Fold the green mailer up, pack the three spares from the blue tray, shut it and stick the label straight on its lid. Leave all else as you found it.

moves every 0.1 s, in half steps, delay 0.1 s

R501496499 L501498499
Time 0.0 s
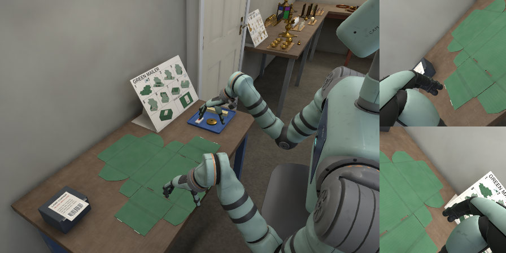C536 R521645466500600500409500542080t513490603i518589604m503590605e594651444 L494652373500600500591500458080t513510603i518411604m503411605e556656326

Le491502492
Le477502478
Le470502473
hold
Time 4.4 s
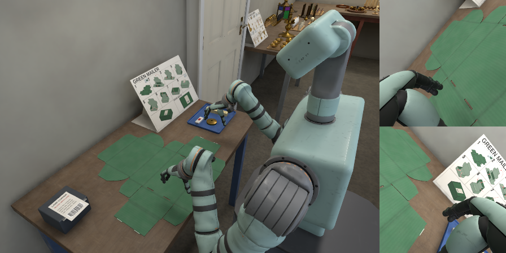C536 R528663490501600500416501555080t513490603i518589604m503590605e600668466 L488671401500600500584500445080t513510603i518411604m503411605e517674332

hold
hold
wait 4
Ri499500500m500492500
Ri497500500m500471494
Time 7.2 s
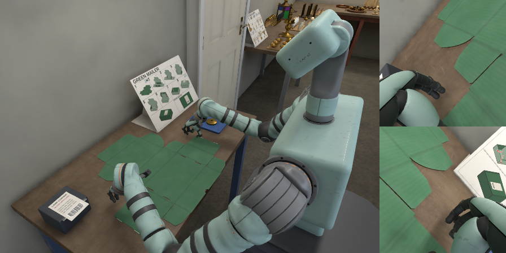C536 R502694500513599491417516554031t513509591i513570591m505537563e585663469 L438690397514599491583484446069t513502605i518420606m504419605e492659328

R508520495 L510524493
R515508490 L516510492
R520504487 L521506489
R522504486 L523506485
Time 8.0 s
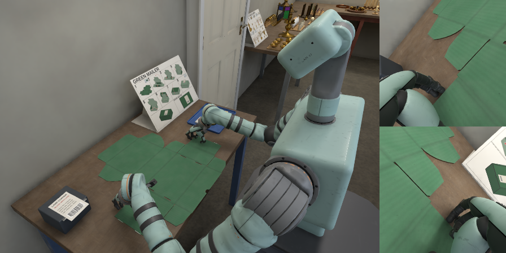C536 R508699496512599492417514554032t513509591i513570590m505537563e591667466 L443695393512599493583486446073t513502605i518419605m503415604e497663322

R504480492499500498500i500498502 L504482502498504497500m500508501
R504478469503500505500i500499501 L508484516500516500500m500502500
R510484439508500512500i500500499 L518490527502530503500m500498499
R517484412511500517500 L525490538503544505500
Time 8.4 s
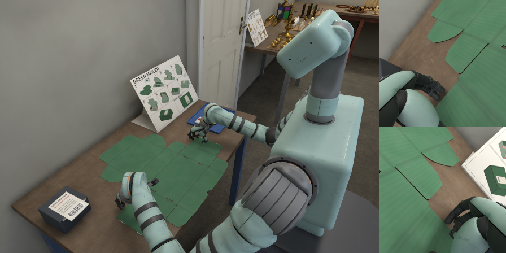C536 R509697493511599493417513554031t513509591i513569593m505537563e593668464 L445693394512599491580485442069t513502605i518419605m503422606e497663322

R519482397513500520500 L528488546506552506500
R516482394514500522500 L529490548506556506500m500499500
R516484394514498522500 L529492548504556507500
R518484393513498523500 L527492549504556507500
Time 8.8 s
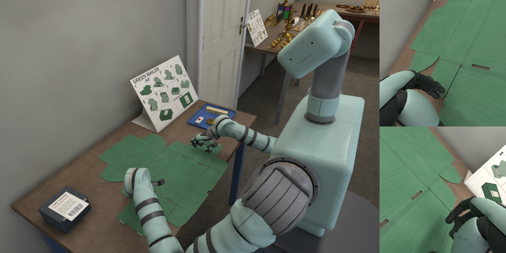C536 R512693472496600503417495555031t513509591i513569591m505537563e603674451 L450692403504600492553491416070t513502605i518419605m503420605e494660323

R518484393513500523500e544508454 L527490549506556506500
R518484393514500522500e537502476 L529490548506556506500
R517484395514500522500e531502475 L529492548506554506500
R517486395513500523500e529502460 L530492550506554506500
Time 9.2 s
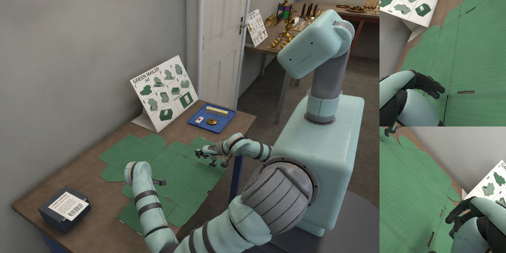C536 R515690449479597514419475553031t513509591i513569591m505537563e613677441 L456690414496600495514496401070t513502605i518419605m503419605e490658328

R521494400512500518500e529500457 L529490548504556507500
R532518417509500513500e536496471 L528490546504556507500
R536534443505498508500 L528494546506554506500
R523524473 L527500545506550506500
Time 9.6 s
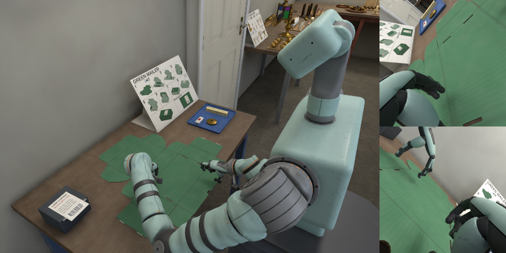C536 R519690428466591522424459550031t513509591i513569591m505537563e620676433 L462689425491600501472499404070t513502605i518419605m503419605e487654337

L522510538503542505500
L512528518502522503500
L505538504501506502500
L503534498
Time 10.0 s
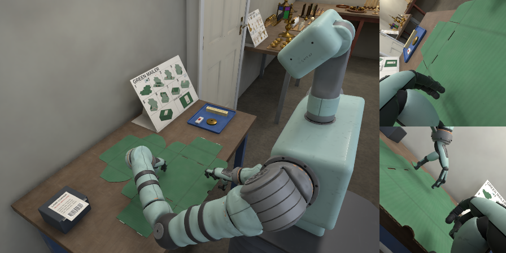C536 R522693425464591523424458549031t513509591i513569591m505537563e623676432 L466692433489599507446500416070t513502605i518419605m503419605e487653346

L501522497
L501516497
hold
hold
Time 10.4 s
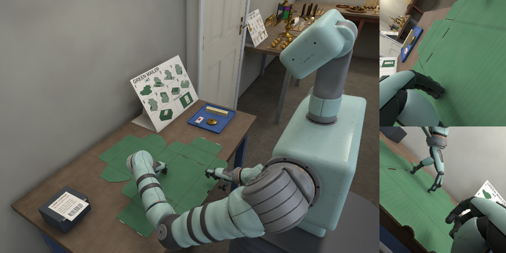C536 R522693424464591523424458549031t513509591i513569591m505537563e623676432 L466696433489599509445501416070t512502605i516419605m503419605e488654347

R498498501 Li502500500
hold
Li502500500
R499496503 Lt502499500
hold
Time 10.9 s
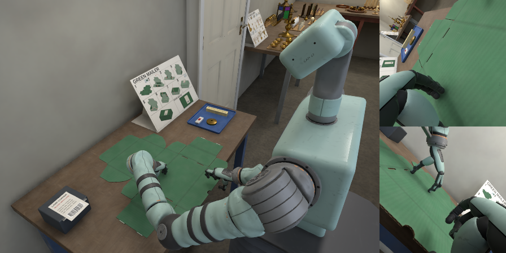C536 R522693424464591523424458549031t513509591i513569591m505537563e623676432 L466696433489599509446501416071t512503604i517419605m503419605e488654347

Li503500500
R498498501
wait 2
R493514504 Lt502498501i502500501
R485536510500502500500
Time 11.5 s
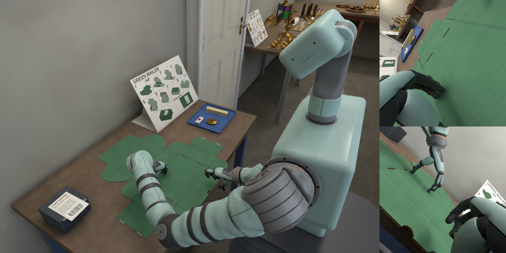C536 R522694425464591523424458549031t513509591i513569591m505537563e623676433 L466696433489599509446501416071t513503604i518419605m503419605e488654347

R482536512
R482522512
R481508515
R478498514
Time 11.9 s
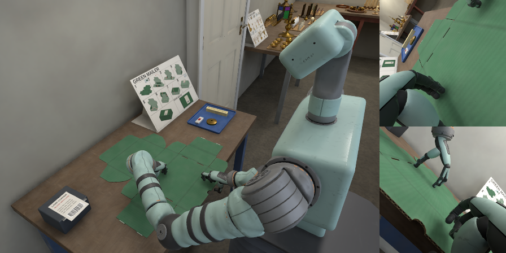C536 R518700427465591524424458550031t513509591i513569591m505537563e621676434 L466696433489599509446501416070t513502605i518419606m503419605e488654347

R483490511 Lt502498500
R493482507 Lt501499500i502499500
R496472505e493502504 Lt500495501i501502501m500502500
R493464504t499501500e491502504 Lt500490501i500506501m500503500
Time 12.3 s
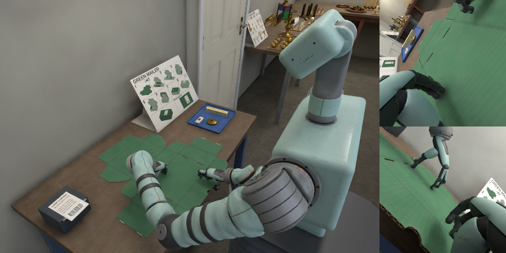C536 R515698429465591523424458550032t513509591i513569591m505537563e618677435 L466696433489599509446501416070t513502605i518419606m503419605e488654347

R488460508497500495500 Lt501488501i500507501m500504500
R483458514493500490500 Lt501488501
R476460518490500485500 Lt501490501m500501500
R467462522489500483500e443504490 Lt502493501i501505501m500499500
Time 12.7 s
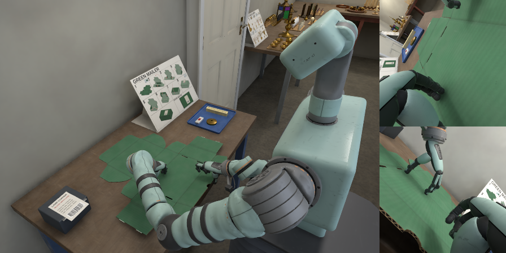C536 R513690431469593521422463551032t513508592i513569591m505537563e614677434 L466695433489599509446502416067t511501605i515419606m503423605e488654347

R458466527487500484500t500503498e430500506 Lt502495501i503504501m500498500
R452474532488500482500e422496513 Lt502496500i503503500
R450484533488500482500t501504498e420490517 Lt502497500i503502500m500498500
R447490532489500483500e423486524
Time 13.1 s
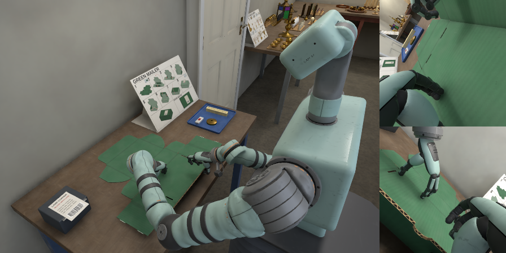C536 R505684436481597512418478553031t512509591i513569591m505537563e601677434 L466696433488599509446501416068t511502604i515419605m503421605e488654347

R450498533492500488500e436484537 Lt501498501
R455504530e452482548
R462510525499502498500t500501499e467482552 Li502501501m500499500
R471514521e476484551 Lt501499500
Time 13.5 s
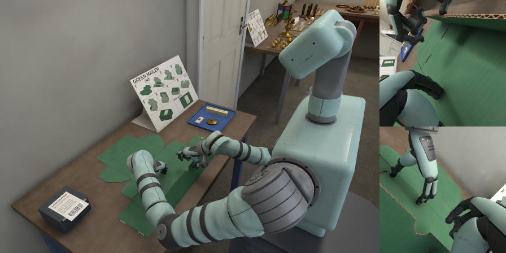C536 R495685442488599508417486554030t513511591i513569591m505537563e587674441 L466696433488599508446501416069t512502605i515419605m503421605e488654347

R479514516t500500499e484486541
R487510509e489490531 Lt501496500i502503500m500501500
R506492498e499492524 Lt501494501i502505501
R530470483t500499500e507496522 Lt501496501i502504501
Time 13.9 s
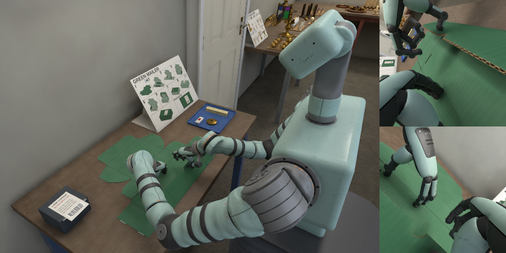C536 R492687444488599508417486554029t513511590i513569591m505537563e583671450 L466696433488599508446501416069t512502604i515419605m503420605e488654347

R540448484e503494527 Lt501497501i502503501
R538432496500498500500e498492525 Lt501498500i502502500m500499500
R545446514502476499500e527490545
R561476527506446498500e570476593 Lt501496500i502503500
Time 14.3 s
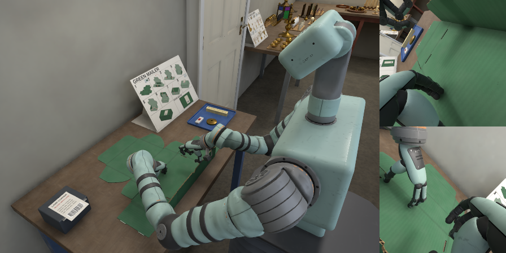C536 R500675442487599507416485552030t513510591i513569591m505537563e584670455 L466696433488599508446501416069t512502605i515419605m503421605e488654347

R572496534508428497500 Lt501497501i502503501
R576500536508422497500 Lt501498501i502502501
R575500537508420497500
R574500536508420497500 Lt501499500
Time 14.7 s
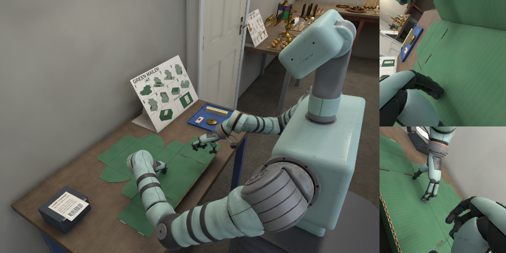C536 R515674449485599506401485501030t513510591i513569591m505537563e602661478 L466696433488599508446501416069t512502605i515419605m503420605e488654347

R572502534508420497500 Lt501497500i502502500
R570510530508420497500e571390561 Lt501494501i502503501m500501500
R566518528506422498500e552406540 Lt501496501
R564526525506424498500e534428526 Li502502501
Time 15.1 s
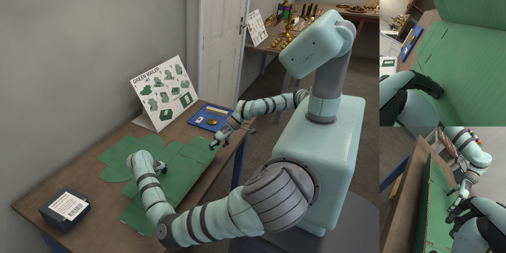C536 R531676456483599504418488443030t513510591i513569591m505537563e621637496 L466696433488599508446501416069t512502605i515419605m503420605e488654347

R553534515506440498500 Lt501497500
R537540505503462498500 Lt501495500i502503500
R520532501501482497500 Lt501494500i502504500
R507514500499494498500 Lt501495501i502503501
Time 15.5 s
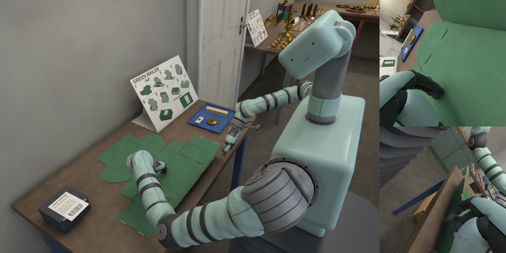C536 R541684459483599500445491417030t513510591i513569591m505537563e627629499 L466696433489599508446501416069t512502604i515419605m503421605e488654346

Lt501496501i502502501
Lt501497501m500499500
Lt501498500i502501500
R497518507502498499500
R492544517502494499500 Lt501499500
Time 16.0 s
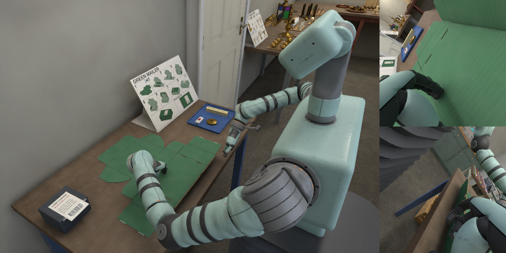C536 R541685459483599500446491416030t513510591i513569591m505537563e627629498 L466696433488599508446501416069t512502605i515419605m503420605e488654347

R488550522
R484542520502498499500
R481524522
R480508528
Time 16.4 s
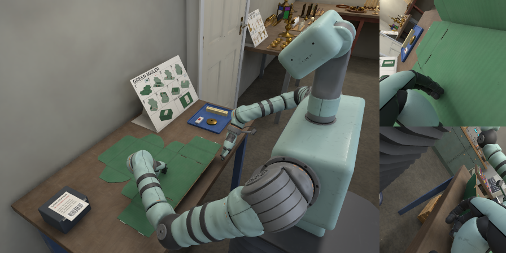C536 R539694463484599500449491414030t513510591i513569591m505537563e624635496 L466696433489599509446501416070t512502604i515419605m503420605e488654347

R472494530
R461486532
R452484529m500500499
R444484520
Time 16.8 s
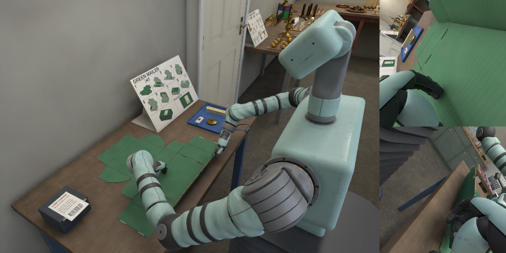C536 R533694470484599500449492414030t513510591i513569591m505537563e619636497 L466696433488599509446501416070t512502604i515419605m503420605e488654347

R442484507
R445484493
R449486481
R453488471i499501500
